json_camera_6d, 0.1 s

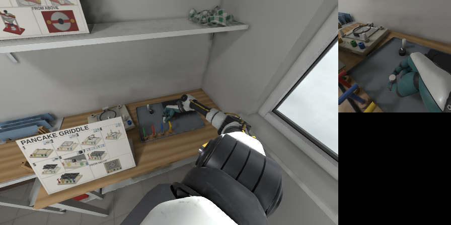R -32 43 854, -53 81 25, -61 -57 55, 4, tips 15 32 124, 16 59 125, 7 44 68, -9 40 60, -21 40 54. Base. Head -49 46. Camera 1556, 0 -69 -72
{"arm": {"position": [-0.032, 0.043, 0.854], "rotation": [-0.588, -0.137, -0.797, -0.613, -0.568, 0.550], "gripper": 0.004, "thumb": [0.015, 0.032, 0.124], "index": [0.016, 0.059, 0.125], "middle": [0.007, 0.044, 0.068], "ring": [-0.009, 0.040, 0.060], "little": [-0.021, 0.040, 0.054]}, "base": [0.000, 0.000, 0.000], "head": [-0.850, 0.800]}

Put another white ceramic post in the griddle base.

{"arm": {"position": [-0.025, 0.009, 0.840], "rotation": [-0.620, -0.165, -0.767, -0.559, -0.593, 0.580], "gripper": 0.000, "thumb": [0.017, 0.045, 0.121], "index": [0.018, 0.048, 0.121], "middle": [0.007, 0.044, 0.065], "ring": [-0.009, 0.040, 0.058], "little": [-0.021, 0.041, 0.052]}, "base": [0.000, 0.000, 0.000], "head": [-0.849, 0.800]}
